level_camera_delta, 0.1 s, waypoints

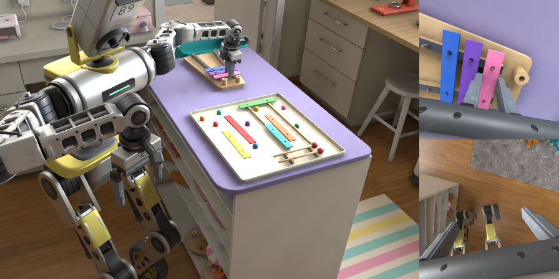R -150 701 800, 0 100 0, -62 0 -78, 110. L 104 889 1778, -3 99 10, 40 10 -91, 25. Base. Camera 1719, 1 58 82, 100 -2 0

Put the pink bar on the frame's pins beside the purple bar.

R500500500 L501501499498500499504 B501500500
